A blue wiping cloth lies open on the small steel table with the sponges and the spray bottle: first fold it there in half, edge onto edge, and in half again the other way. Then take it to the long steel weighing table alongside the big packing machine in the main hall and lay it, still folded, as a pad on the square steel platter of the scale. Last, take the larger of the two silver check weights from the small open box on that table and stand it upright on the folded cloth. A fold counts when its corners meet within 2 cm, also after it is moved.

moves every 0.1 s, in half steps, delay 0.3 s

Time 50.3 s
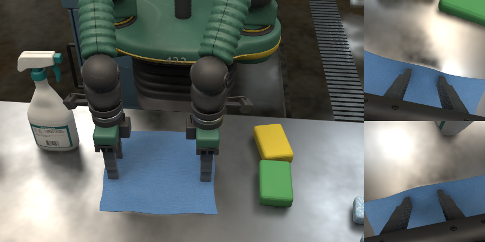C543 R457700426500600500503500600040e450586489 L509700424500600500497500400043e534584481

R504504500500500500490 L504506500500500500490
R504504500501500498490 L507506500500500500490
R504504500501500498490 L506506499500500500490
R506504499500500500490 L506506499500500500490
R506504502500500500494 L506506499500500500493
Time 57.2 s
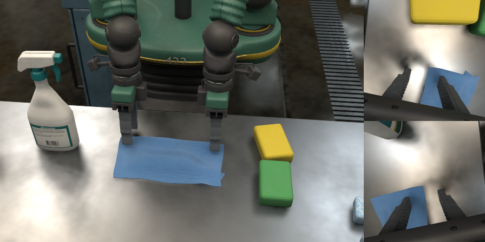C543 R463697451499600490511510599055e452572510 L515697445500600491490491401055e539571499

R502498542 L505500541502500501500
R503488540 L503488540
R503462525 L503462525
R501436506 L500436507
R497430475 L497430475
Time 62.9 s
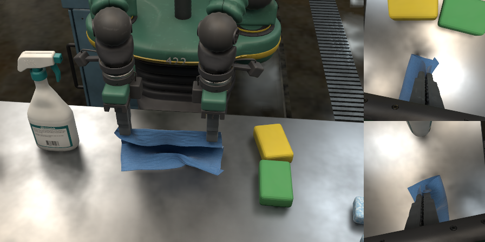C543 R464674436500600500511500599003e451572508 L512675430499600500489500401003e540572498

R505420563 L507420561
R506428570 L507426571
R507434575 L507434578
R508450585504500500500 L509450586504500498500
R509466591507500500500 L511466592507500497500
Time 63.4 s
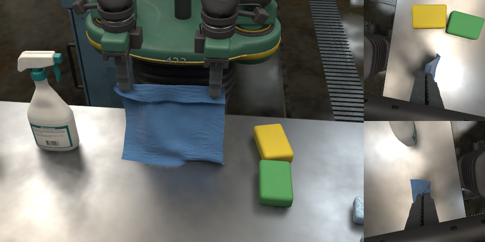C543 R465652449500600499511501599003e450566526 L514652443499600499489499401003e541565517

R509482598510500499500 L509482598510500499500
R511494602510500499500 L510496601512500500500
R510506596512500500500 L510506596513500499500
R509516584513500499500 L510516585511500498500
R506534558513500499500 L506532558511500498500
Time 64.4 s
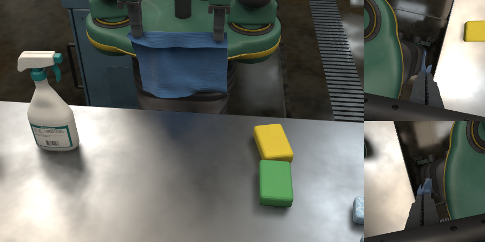C543 R469651488501599512510488599003e446564550 L517651482502599513489513401003e542564544

R493530439 L493530439
R492522426 L495520426
R493520417 L493520417
R491522414 L491524414
R490528411 L490528411
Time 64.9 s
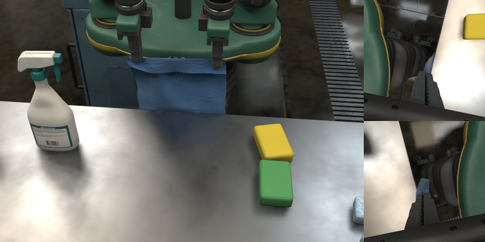C543 R468663476502599515510485598003e449564534 L516663471501599515489515402003e541564525

R489532408 L491530409
R491534409 L493534410
R492536412e497540418 L492536412
R491538416 L491538416
R490540418 L492540419
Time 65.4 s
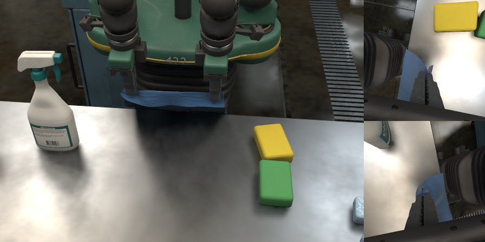C543 R465671453502599515510485598003e451571510 L514671448501599515489515402003e540571501

R490542423 L493542422
R490542425 L493542425
R493538429 L494538430
R494534435 L496534436
R493530444 L496530443
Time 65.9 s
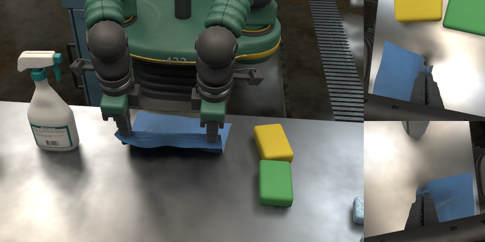C543 R463682431502599515510485598003e451585490 L512682426501599515489515402003e537584480

R493526451 L494526449
R495518464 L496518465
R496510476 L498510477
L501500491
L501496498
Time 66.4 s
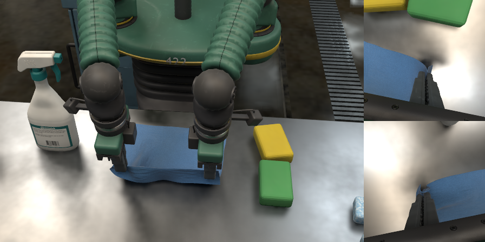C543 R461692415502599515510485598003e451599479 L510692410501599514489515402003e535598469

hold
hold
R499498502 L501498503
hold
hold
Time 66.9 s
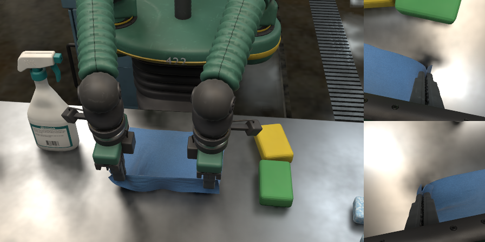C543 R461693413502599514510486598003e451600478 L510693407501599514489514402003e534599468

hold
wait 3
R499498502490500501500 L501498503491500499500
R499500502480500502500 L501498503480500502500
R501498503472500503500 L501498503472500503500
R501498503466500505500 L501498503467500503500
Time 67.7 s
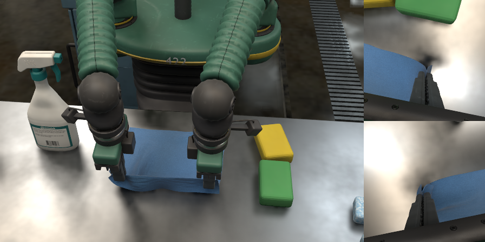C543 R461693413502599513510487599003e451599479 L510693407501599513489513401003e534598469

R500500500466500505500 L502500501466500502500
R500502500467500503504 L500502500467500503510
R499508502476500501500 L500508500476500504504
R499512502486500500516 L498512499486500500515
R500510493497500501500 L497508493497500501500
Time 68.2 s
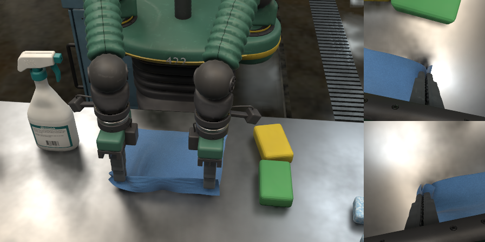C543 R461694413498599487510513599003e453585490 L510694407499599486489486402003e536585480

R500502486507500500518 L496502488507500500524
R499498483512500500500 L499498483510500499500
R498496485513500499517 L498498485511500498517
R497496486511500498500 L499496487513500499500
R499492487511500498503 L499492487513500499503
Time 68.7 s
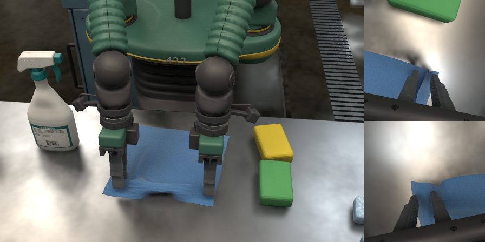C543 R461696411498598481510519598035e454587488 L510696405498598481490481402035e535586479

R499478490514500500500 L499478490513500499500
R498460499517500499500 L498460499515500498500
R501444522514500500500 L502444520514500500500
R500434545510500499504 L506434544512500500504
R503434570506500499500 L511434569
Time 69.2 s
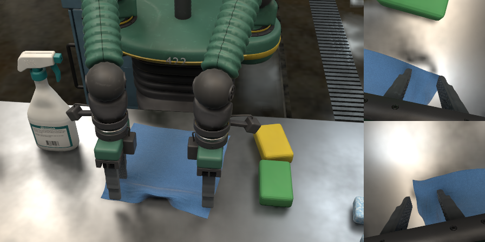C543 R460693407499600494511506599052e452594483 L509693401500600493489493401052e535593473

R502440584 L511440583
R502450579 L509450579
R501462562 L507462561
R500480533 L505480534
R501494510
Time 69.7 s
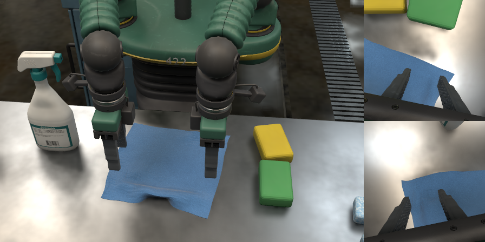C543 R461678421500600499510501599056e451580496 L511678416500600499489499401056e538579486

hold
hold
L500496504
hold
R498504496500502500492 L498504492500502500492
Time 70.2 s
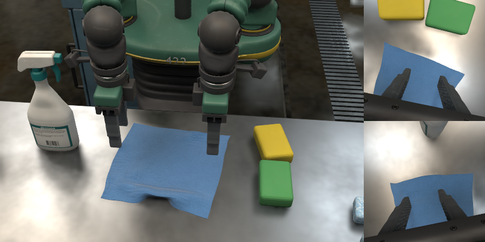C543 R461675427500600500511500599056e451577500 L512675421500600500489500401056e539577490

R492520479500504500500 L493522470500504500500
R487538461500508500477 L486540447500508500483
R483554449500510500500e492546445 L481552429500510500500
R481558443500512500482 L481558422498512499482
R481558443498512499500 L479560421498512499500
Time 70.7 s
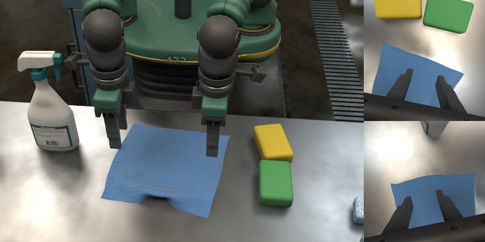C543 R460678424500600500513500599041e451581495 L511678418500600500487500401041e538582483

R485556453497512501491 L482556432497510501492
R487550464497510501500 L486550447497508501500
R493540477 L491540466497506501500
R496530491 L496530488
R497520501 L500520500
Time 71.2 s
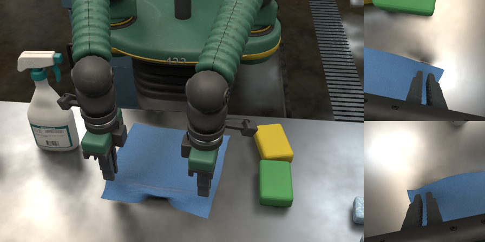C543 R456694410500600501523499597009e450595481 L506694398500600501478501403009e533602467

R496508502 L503508502
R491500499 L507502500500500500497
R489502495500500500497 L510504499500500500500
R487502494 L511504498
R486502496500500500507 L511502498500500500506
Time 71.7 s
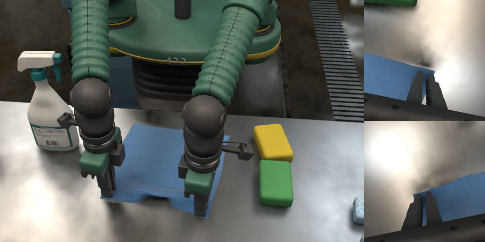C543 R454700408500600500524500597009e450599479 L505700395500600500476500403009e532607464

R488492497 L510494499
R492478497 L507480500
R500458507500500500506 L504460509500500500507
R507440526 L502440527
R517434548500500500517 L506432551498500499517
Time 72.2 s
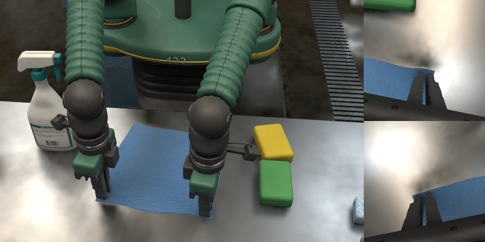C543 R451699406500600500524500597009e448599479 L508699394500600500476500403008e534606465

R526434568 L509434572
R531438579500500500519 L510438585500500500519
R533440582 L510438589
R530444576502500501512 L510444582503500499512
R523452564 L507454568
